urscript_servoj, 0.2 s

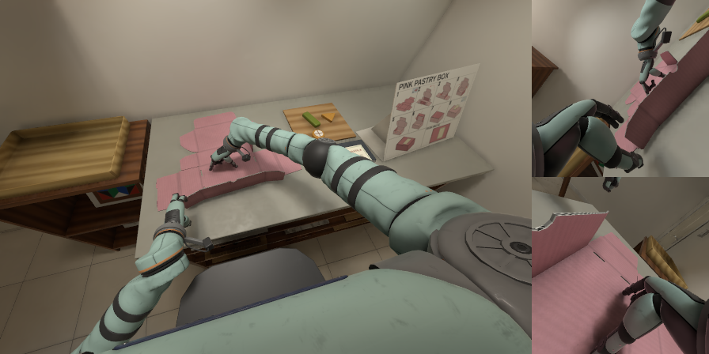R joints 66 12 -62 41 112 -61 -45, 542 36 810, 0 1 -100, 9 100 1, 63, tips 13 -13 102, 13 90 104, 5 37 62. L joints -2 28 -41 140 -3 -94 80, 344 153 894, 38 3 -92, -92 -7 -38, 54, tips 13 -6 105, 18 -73 106, 3 -73 105. Torso joints 284. Base. Head -14 53. Camera 100 -18 1398, 51 -15 -85, -25 -97 2
servoj([1.1589, 0.2065, -1.0893, 0.7117, 1.9622, -1.0579, -0.7775]) # right
rq_move(55) # right
set_thumb([0.013, -0.013, 0.102]) # right
set_index([0.013, 0.090, 0.104]) # right
set_middle([0.005, 0.037, 0.062]) # right
servoj([-0.0419, 0.4873, -0.7203, 2.4496, -0.0450, -1.6373, 1.3893]) # left
rq_move(84) # left
set_thumb([0.013, -0.006, 0.105]) # left
set_index([0.018, -0.073, 0.106]) # left
set_middle([0.003, -0.073, 0.105]) # left
set_torso([0.284])
set_base([0.000, 0.000, 0.0000])
set_head([-0.2496, 0.9292])

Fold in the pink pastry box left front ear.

servoj([1.1448, 0.1823, -1.0757, 0.6578, 1.9724, -1.0534, -0.8343]) # right
rq_move(102) # right
set_thumb([0.014, -0.003, 0.105]) # right
set_index([0.014, 0.088, 0.104]) # right
servoj([-0.0312, 0.4973, -0.7225, 2.4370, -0.0405, -1.6322, 1.4029]) # left
rq_move(83) # left
set_index([0.017, -0.073, 0.106]) # left
set_middle([0.003, -0.074, 0.105]) # left
set_torso([0.282])
set_base([0.000, 0.000, 0.0003])
